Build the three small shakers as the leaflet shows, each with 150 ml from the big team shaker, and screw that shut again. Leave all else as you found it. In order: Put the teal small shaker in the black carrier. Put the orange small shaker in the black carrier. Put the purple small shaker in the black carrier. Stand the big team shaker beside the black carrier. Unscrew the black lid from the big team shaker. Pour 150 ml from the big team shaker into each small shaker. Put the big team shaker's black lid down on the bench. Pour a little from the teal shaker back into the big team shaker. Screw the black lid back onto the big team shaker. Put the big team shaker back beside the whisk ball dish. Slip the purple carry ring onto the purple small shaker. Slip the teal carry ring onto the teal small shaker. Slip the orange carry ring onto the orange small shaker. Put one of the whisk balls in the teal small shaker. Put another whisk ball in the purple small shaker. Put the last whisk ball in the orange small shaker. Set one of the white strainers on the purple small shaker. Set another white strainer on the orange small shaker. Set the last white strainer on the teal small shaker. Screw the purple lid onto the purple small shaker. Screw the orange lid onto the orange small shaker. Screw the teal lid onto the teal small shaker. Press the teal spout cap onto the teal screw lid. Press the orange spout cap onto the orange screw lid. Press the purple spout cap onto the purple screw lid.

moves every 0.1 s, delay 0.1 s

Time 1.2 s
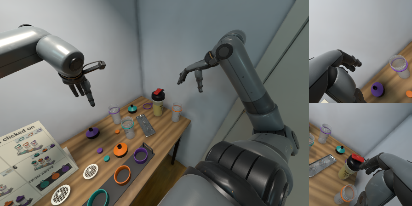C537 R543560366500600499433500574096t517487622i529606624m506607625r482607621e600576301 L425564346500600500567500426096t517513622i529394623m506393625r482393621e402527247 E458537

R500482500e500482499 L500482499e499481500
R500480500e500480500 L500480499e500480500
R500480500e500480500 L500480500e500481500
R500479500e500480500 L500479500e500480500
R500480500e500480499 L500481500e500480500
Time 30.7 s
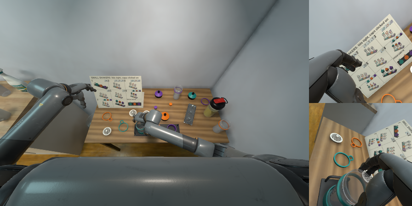C558 R475677317500600500414500550085t516496624i528597625m506598625r487540567e571617259 L402624339500600500491500400096t517513622i529394623m506393625r482393621e381584227 E500558

R500486500
R500481500
R500484500
hold
R501499501
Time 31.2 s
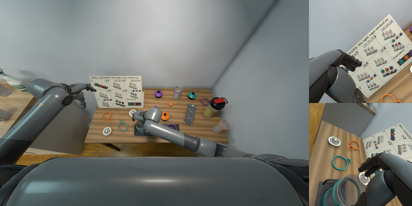C558 R474670317500600500414500550085t516496624i528597625m506598625r487540567e572616260 L402624339500600500491500400096t517513622i529394623m506393625r482393621e381584227 E500558

hold
Rt501499500i500501500m500501500
R509497499500502500500t501496500i500504501m500505500
R522491499500506500500
R536490500500509500500i500503500
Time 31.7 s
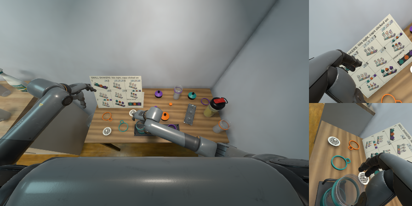C558 R476669317500600500414500551089t517494624i528599625m506599625r487540567e573616259 L402624339500600500491500400096t517513622i529394623m506393625r482393621e381584227 E500558

R548492500500511500500t500499500
R554494499500513500500e534491473
R555496499500513499500
R554497500500513499500
R553496500500513500500
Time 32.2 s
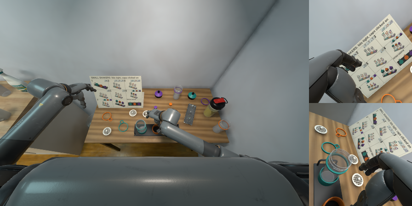C558 R501665317500600500427500568095t517491623i529602625m506603625r487540567e589612246 L402624339500600500491500400096t517513622i529394623m506393625r482393621e381584227 E500558

R553496499500513500500
R554497499500513499500
R554497500500513499500
R555497500500513499500
R554498500500513499500
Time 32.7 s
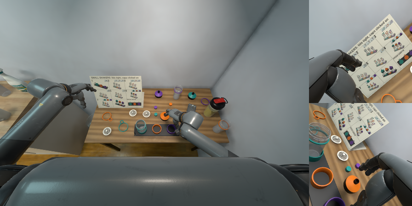C558 R531663317499600500446500584095t517491623i529602625m506603625r487540567e602603230 L402624339500600500491500400096t517513622i529394623m506393625r482393621e381584227 E500558

R553498500500513500500
R554499499500513500500
R554500499500513499500
R555500500500513499500
R554500500500513499500
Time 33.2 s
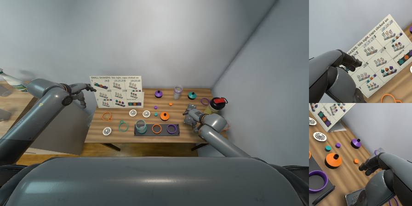C558 R560662317499600500469500595095t517491623i529602625m506603625r487540567e610592217 L402624339500600500491500400096t517513622i529394623m506393625r482393621e381584227 E500558

R554501500500513499500
R554503499500513499500
R554502499500513500500
R554502499500513500500
R554502500500513499500e504491497
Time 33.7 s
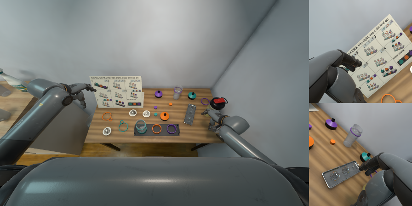C558 R590662317499600500493500600095t517491623i529602625m506603625r487540567e613585211 L402624339500600500491500400096t517513622i529394623m506393625r482393621e381584227 E500558

R554502500500513499500
R554503500500514500500
R554503499500514499500
R545505500500511499500
R533508500500508499500
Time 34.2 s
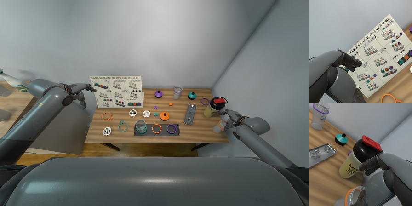C558 R623664317500600500521500598095t517491623i529602625m506603625r487540567e614581211 L402624339500600500491500400096t517513622i529394623m506393625r482393621e381584227 E500558

R519507500500505500500
R507503500
hold
hold
hold
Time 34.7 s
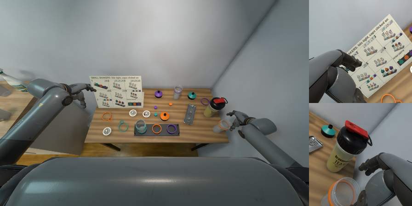C558 R630666317499600500527500596095t517491623i529602625m506603625r487540567e614582212 L402624339500600500491500400096t517513622i529394623m506393625r482393621e381584227 E500558

R499502500
R498510502
R497518505
R498523504
R499523502
